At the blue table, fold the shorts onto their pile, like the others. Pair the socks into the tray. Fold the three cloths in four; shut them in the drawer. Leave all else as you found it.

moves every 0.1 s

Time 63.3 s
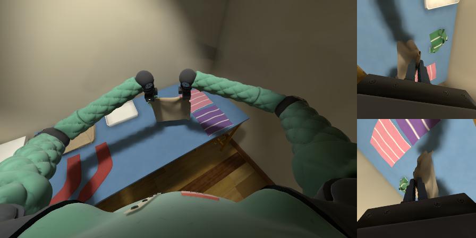C552 R509639398498594534506534406007e629601338 L456639395498594534494466594008e356621308

B499506503
B498512506
B496519510
B495525514
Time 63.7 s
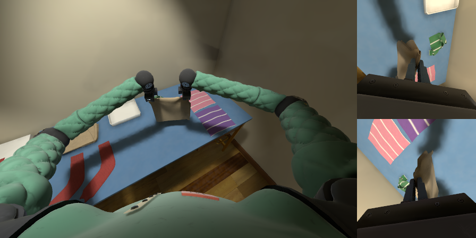C552 R508639398498594534506534406007e626601337 L455639395497594534494466594008e354620307

B493531517
B492537520
B491543524
L500498499 B490548526
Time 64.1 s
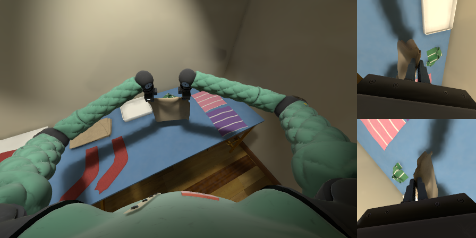C552 R509639398498594534506534406007e628601338 L455639395498594534494466594008e355620307

B489552529
B488555530
B487557532
B487559533
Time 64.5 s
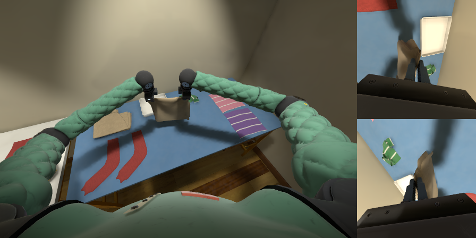C552 R509639398498594534506534406007e628601337 L456639395498594534494466594008e356620307

B487560533
B487560533
B487558533
B487558533
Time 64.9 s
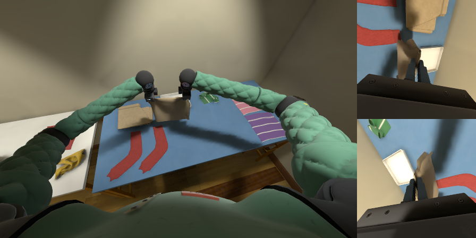C552 R510639398498594534506534406007e629601337 L456639395498594534495466594008e357620307

B488556531
B488552529
L501498499500499500500 B489549527
B490546525
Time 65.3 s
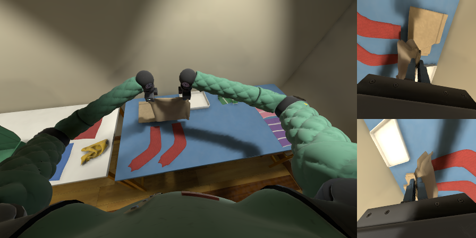C552 R510639398498594534506534406007e630601337 L456639395498594534494466594008e358621308

B492541522
B493533518
B494528516
B495522512
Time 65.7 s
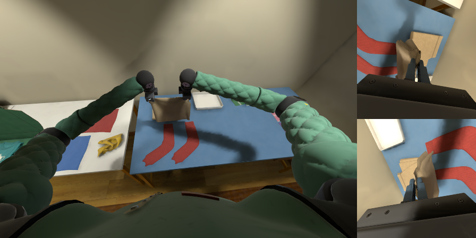C552 R510639399498594534506534406007e631601338 L457639395498594534494466594008e358621308

B497515508
B499508505
hold
hold
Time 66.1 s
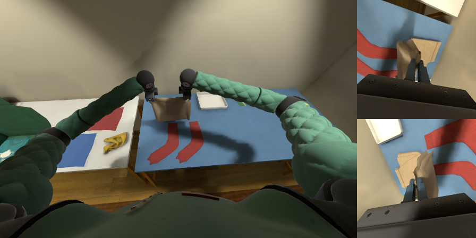C552 R510639399498594534506534406007e630601338 L457639396498594534494466594008e358621308

hold
hold
hold
R499498498
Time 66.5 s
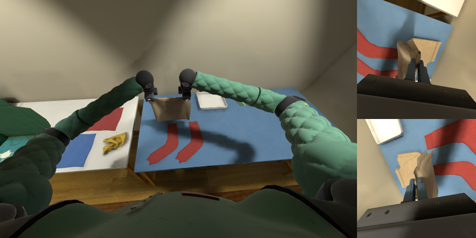C552 R509639398498594534506534406007e628601337 L456639395498594534494466594008e356621307

hold
hold
hold
hold
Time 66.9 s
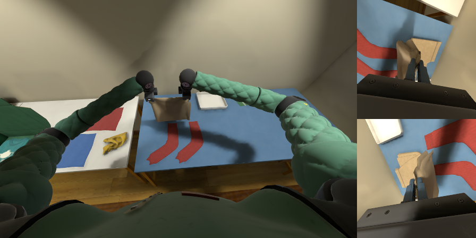C552 R510639399498594534506534406007e629601338 L456639395498594534494466594008e357621308

hold
hold
hold
hold
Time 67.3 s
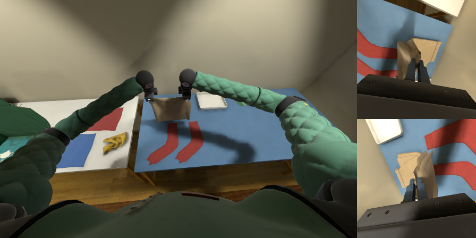C552 R509639398498594534506534406007e629601338 L456639395498594534494466594008e356621308

hold
hold
hold
hold
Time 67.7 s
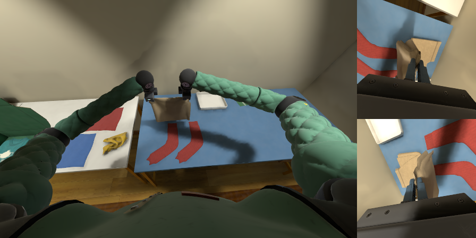C552 R509639399498594534506534406007e629601338 L456639395498594534494466594008e356621308

hold
hold
hold
hold
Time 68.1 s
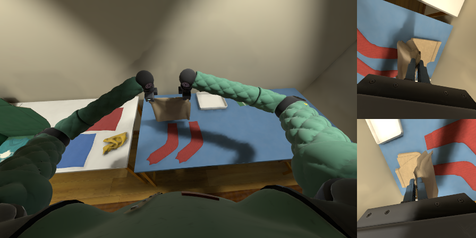C552 R509639398498594534506534406007e629601338 L456639395498594534494466594008e356621308

hold
hold
hold
hold
hold
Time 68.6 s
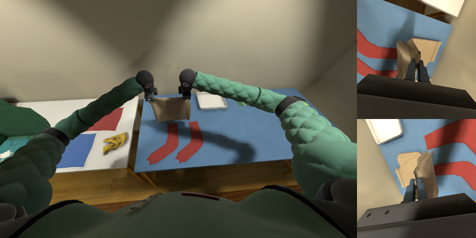C552 R509639398498594534506534406007e629601338 L456639395498594534494466594008e356621308

hold
hold
hold
hold
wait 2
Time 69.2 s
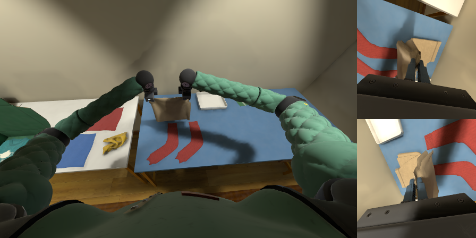C552 R509639398498594534506534406007e629601338 L456639395498594534494466594008e356621308

hold
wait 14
R500498507 L500498506
R499499516501500500500 L499499515501500500500
R499499526502500500500 L499499525502499500500
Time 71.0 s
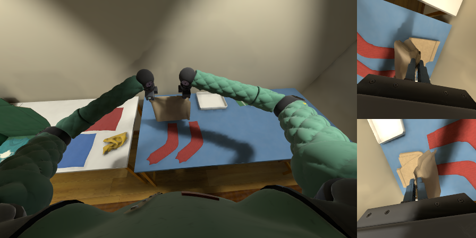C552 R509639404498594535506535406007e628601339 L455640400498594535494465594008e357620309

R498499532502499500500 L498500532502499500500
R498499536502499500500 L498499535502499500500
R498500535502499500500 L498498535502499500500
R498499535503499500500 L498498535503499500500
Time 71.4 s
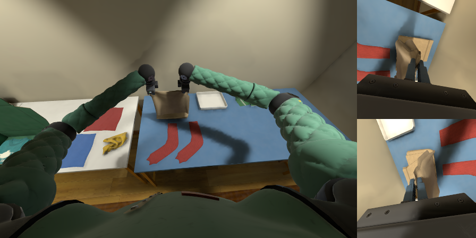C552 R508640419497593537507537407007e623600341 L454640415497593537493463593008e362619314

R499498536 L498498534
R498498535503500500500 L498498533503500500500
R498498536 L497498535
R498499535503499500500e480495512 L498499534503499500500
